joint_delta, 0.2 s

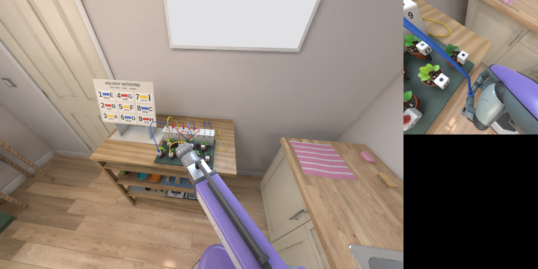R joints -49 90 55 -20 -87 129, 480 395 983, 15 43 -89, 29 -88 -38, 0, tips 18 36 104, 19 58 104, 7 32 73, -8 29 66, -17 31 57. Torso joints 700. Base. Head 18 43. Camera 34 199 1686, 70 23 -68, 31 -95 0

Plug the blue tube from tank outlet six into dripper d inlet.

R525509487482570415500t502513492i503487491m500500498r500500496l500500500 B500500500
